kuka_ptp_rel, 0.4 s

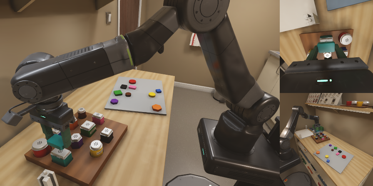R joints -28 55 53 0 72 -53, 666 251 121, 0 0 -100, 99 -15 0, 57. Torso joints 499. Camera 384 537 497, 13 -86 -50, -98 -20 8

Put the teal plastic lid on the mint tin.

PTP_REL {A1 -0.13, A2 2.51, A3 1.35, A4 0.00, A5 -3.86, A6 0.13}
GRIP(46.1)
